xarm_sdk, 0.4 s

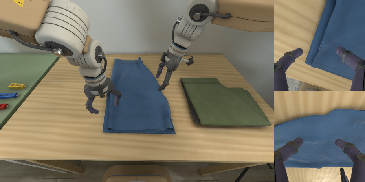R 480 -101 886, 0 25 -97, -100 0 0, 64, tips 0 -41 146, 0 40 147. L 361 122 857, -1 -1 -100, 46 -89 0, 65, tips 0 41 146, 0 -41 147. Base. Head 0 49. Camera 115 0 1238, 66 0 -75, 0 -100 0
right.set_servo_cartesian([480.4, -101.0, 886.2, -180.0, 14.7, -90.0])
right.set_gripper_position(431)
right.move_thumb(0.0, -40.6, 145.9)
right.move_index(0.0, 39.9, 146.6)
left.set_servo_cartesian([360.6, 122.0, 857.5, 179.9, 0.6, 27.1])
left.set_gripper_position(439)
left.move_thumb(0.0, 41.2, 145.9)
left.move_index(0.0, -40.6, 146.6)
base.move(0.0, 0.0, 0.0)
head.move(0.1, 48.7)

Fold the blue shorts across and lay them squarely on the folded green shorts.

right.set_servo_cartesian([480.4, -100.9, 886.2, -180.0, 14.7, -90.0])
right.set_gripper_position(434)
right.move_thumb(0.0, -40.6, 145.8)
right.move_index(0.0, 39.8, 146.6)
left.set_servo_cartesian([384.5, 119.6, 856.5, 178.5, 3.2, 40.9])
left.set_gripper_position(438)
left.move_thumb(0.0, 40.6, 145.6)
left.move_index(0.0, -40.5, 146.7)
base.move(0.0, 0.1, 0.0)
